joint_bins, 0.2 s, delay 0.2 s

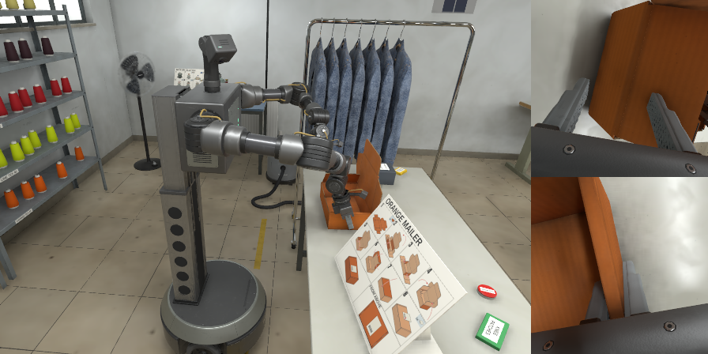R joints 90 15 -119 86 -52 -17 -25, 622 -132 24, 37 3 -93, 8 -100 0, 9. L joints 88 39 -104 109 -42 -16 -15, 568 140 107, 36 -43 -82, 11 -86 50, 64. Torso joints 733. Base. Camera 377 -1264 795, -8 89 -45, 99 10 2

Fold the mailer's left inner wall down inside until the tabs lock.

128 128 128 127 128 128 127 0 124 123 127 123 130 125 125 151 128 128 128 128
